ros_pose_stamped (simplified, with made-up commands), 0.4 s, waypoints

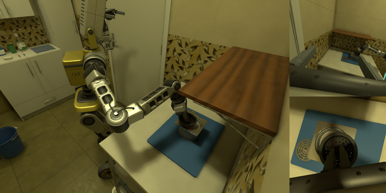R 481 -456 964, 41 -24 -88, -50 -87 0, 12. L 251 308 1346, 71 -70 -7, -71 -70 -7, 110. Base. Camera 123 -913 1510, 21 77 -60, 97 -26 1
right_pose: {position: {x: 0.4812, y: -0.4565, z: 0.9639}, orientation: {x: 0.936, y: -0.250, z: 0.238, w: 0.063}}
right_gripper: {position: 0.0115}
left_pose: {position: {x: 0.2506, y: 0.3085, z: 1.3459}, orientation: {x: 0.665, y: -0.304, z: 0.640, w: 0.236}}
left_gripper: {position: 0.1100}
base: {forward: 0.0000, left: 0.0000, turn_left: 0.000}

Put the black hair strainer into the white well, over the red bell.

right_pose: {position: {x: 0.5142, y: -0.4522, z: 0.9548}, orientation: {x: 0.938, y: -0.240, z: 0.244, w: 0.063}}
right_gripper: {position: 0.0000}
left_pose: {position: {x: 0.2504, y: 0.3086, z: 1.3459}, orientation: {x: 0.665, y: -0.304, z: 0.640, w: 0.236}}
